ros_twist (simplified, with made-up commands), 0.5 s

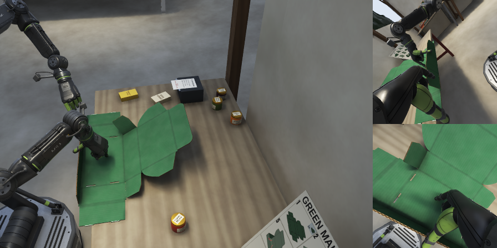R 446 55 37, -43 10 -90, 89 18 -41, 77, tips 12 -20 119, 21 103 125, 5 40 64, -9 37 59, -21 38 54. L 320 267 67, 20 -9 -98, -36 92 -16, 69, tips 15 16 122, 17 -95 127, 6 -40 64, -9 -38 58, -21 -37 55. Base. Camera 824 -826 989, -1 75 -67, 100 2 1

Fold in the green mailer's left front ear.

right_twist: {linear: {x: 0.002, y: 0.000, z: -0.001}, angular: {x: 0.00, y: 0.00, z: 0.00}}
right_gripper: {position: 0.061}
right_thumb: {thumb_x: 0.000, thumb_y: 0.000, thumb_z: 0.000}
right_index: {index_x: 0.000, index_y: 0.000, index_z: 0.000}
right_middle: {middle_x: 0.000, middle_y: 0.000, middle_z: 0.000}
right_ring: {ring_x: 0.000, ring_y: 0.000, ring_z: 0.000}
right_little: {little_x: 0.000, little_y: 0.000, little_z: 0.000}
left_twist: {linear: {x: 0.127, y: 0.007, z: -0.032}, angular: {x: -0.11, y: 0.23, z: -0.03}}
left_gripper: {position: 0.068}
left_thumb: {thumb_x: 0.000, thumb_y: 0.000, thumb_z: 0.000}
left_index: {index_x: 0.000, index_y: 0.000, index_z: 0.000}
left_middle: {middle_x: 0.000, middle_y: 0.000, middle_z: 0.000}
left_ring: {ring_x: 0.000, ring_y: 0.000, ring_z: 0.000}
left_little: {little_x: 0.000, little_y: 0.000, little_z: 0.000}
cmd_vel: {linear: {x: 0.000, y: 0.000}, angular: {z: 0.000}}
